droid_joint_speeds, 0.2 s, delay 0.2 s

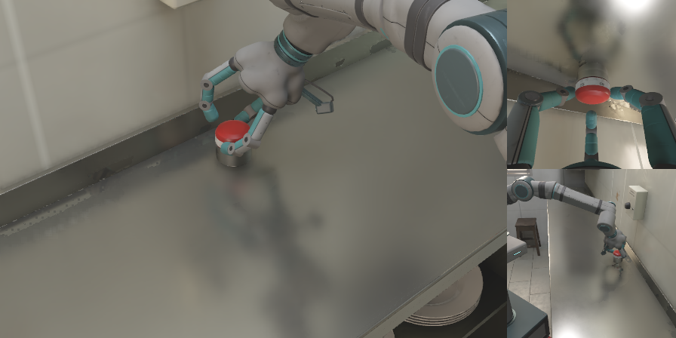R joints -30 49 7 52 34 55 -128, 683 464 65, 7 57 -82, -81 52 29, 56, tips 0 -42 179, 37 26 179, -23 13 173. Camera -282 320 751, 78 8 -63, 10 -100 0

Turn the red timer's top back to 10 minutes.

[0.00, 0.00, 0.00, 0.00, 0.00, 0.00, 0.00, 0.47, 0.000, -0.043, 0.000, 0.042, 0.017, 0.000, -0.071, 0.040, 0.012]
